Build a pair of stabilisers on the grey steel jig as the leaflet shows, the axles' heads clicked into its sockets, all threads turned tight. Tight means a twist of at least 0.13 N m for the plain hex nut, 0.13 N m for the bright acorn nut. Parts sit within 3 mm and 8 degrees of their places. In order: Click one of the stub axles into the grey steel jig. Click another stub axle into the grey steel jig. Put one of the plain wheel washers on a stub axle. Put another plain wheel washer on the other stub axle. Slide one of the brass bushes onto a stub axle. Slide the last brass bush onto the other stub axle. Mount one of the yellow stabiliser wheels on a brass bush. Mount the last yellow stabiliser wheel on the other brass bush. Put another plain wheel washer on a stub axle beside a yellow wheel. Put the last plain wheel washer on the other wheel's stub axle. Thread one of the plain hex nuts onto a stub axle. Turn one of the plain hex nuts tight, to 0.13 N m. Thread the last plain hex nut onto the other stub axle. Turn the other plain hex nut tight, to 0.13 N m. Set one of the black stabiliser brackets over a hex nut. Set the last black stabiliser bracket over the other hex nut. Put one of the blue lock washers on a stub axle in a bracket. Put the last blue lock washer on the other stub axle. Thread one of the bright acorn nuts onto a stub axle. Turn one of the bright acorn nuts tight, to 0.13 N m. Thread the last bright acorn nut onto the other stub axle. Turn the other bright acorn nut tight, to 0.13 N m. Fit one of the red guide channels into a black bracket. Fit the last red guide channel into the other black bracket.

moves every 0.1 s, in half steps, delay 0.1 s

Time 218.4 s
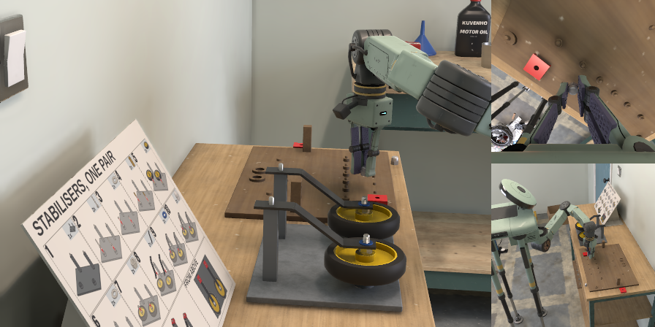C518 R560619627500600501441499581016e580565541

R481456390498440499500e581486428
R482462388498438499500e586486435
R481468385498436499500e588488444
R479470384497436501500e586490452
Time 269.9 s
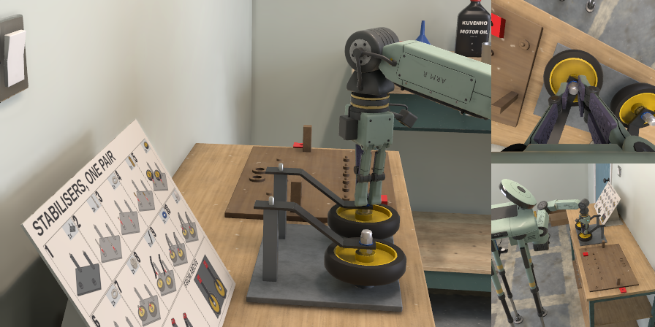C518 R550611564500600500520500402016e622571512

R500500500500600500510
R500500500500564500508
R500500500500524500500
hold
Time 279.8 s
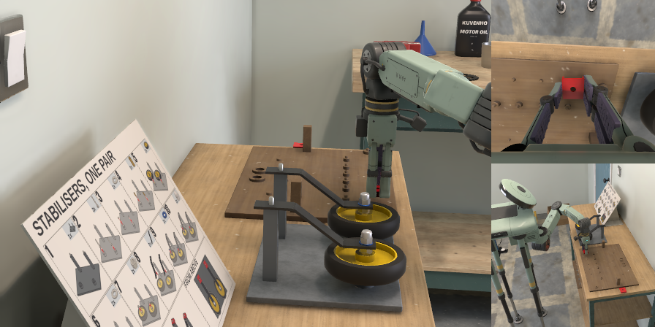C518 R563622609500600500495500400035e594570525

R451420426498422499500
R442428415500410500500e564448487
R440440414500408500500e542476488
R439448411498404499500e529486492
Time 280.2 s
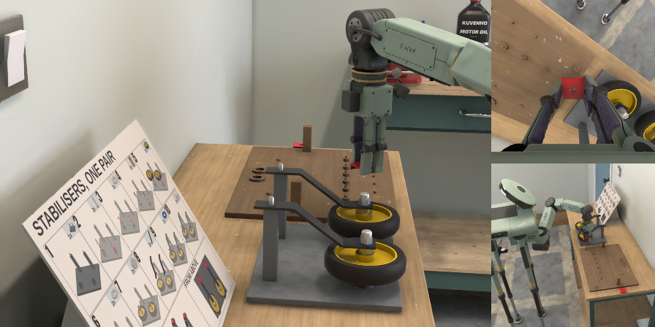C518 R553605593500600501550501413035e605560522

R439454411498404499500
R439458411497404501500e518480502
R441460412497406501500e506492501
R441466412497406501500
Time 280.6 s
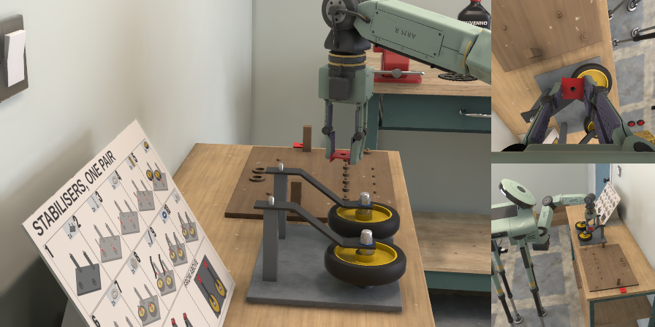C518 R541595574501600501594500467035e611557522

R439468411497406501500
R440470414497406501500e487492513
R438472413499406502500e477500511
R438478413499406502500e474492519
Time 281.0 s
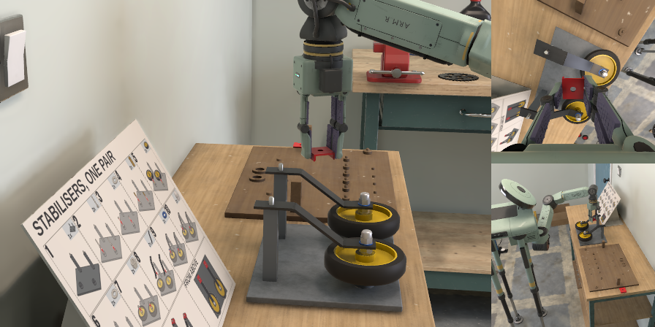C518 R529588555501600501594499535035e610554524

R439478411497404501500e472484527
R438482413497404501500
R441488417497408501500
R447500426497420501500
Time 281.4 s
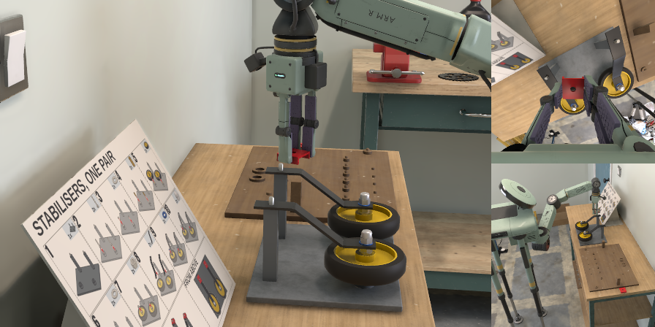C518 R516584536501600502549498587035e603552529

R458510442496436502500
R475514468496464502500
R490512489497488501500
hold
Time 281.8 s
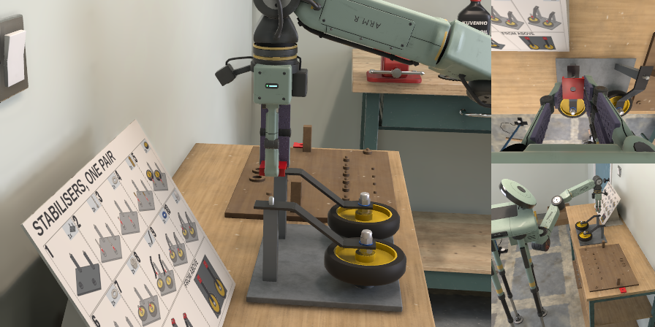C518 R510585525500600500511500599035e595554533

R499504502
hold
hold
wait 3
R499514502
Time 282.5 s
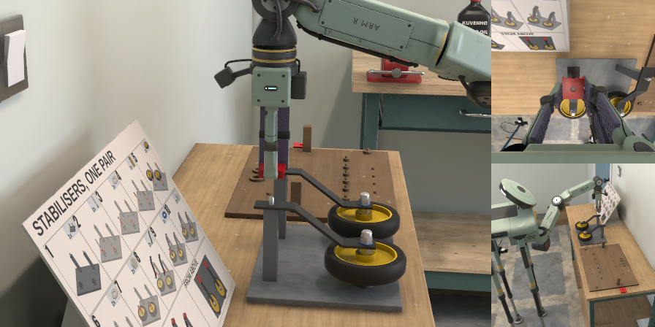C518 R509586525500600500512500599035e595554533

R499528502
R499538502
R500536500
R500524500
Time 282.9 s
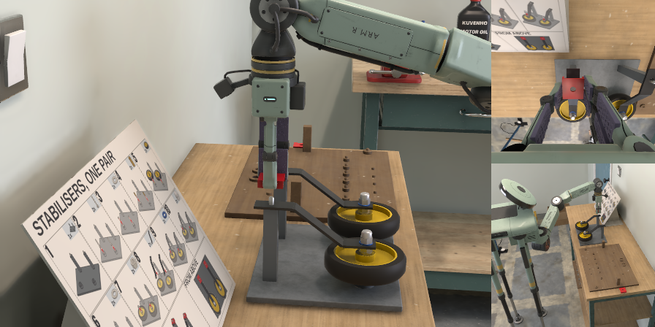C518 R509591526500600500512500599035e596556531

R500512500
R500510500
R500516500
R500522500
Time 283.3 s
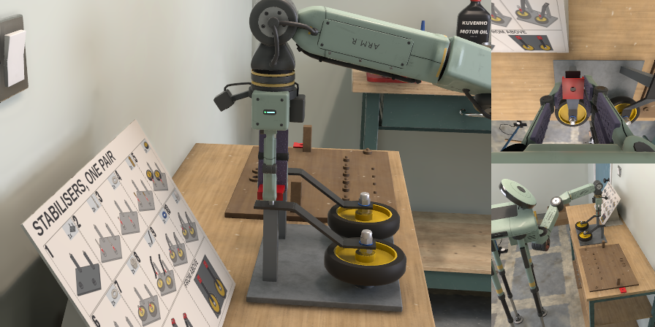C518 R509595526500600500512500599035e596557530

R501524498
R501518498
R500512500
hold
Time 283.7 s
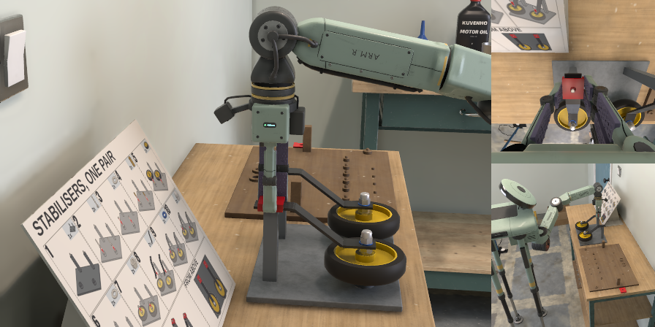C518 R509600526500600500512500599035e597559528

R500502500
hold
hold
R500502500500500500511
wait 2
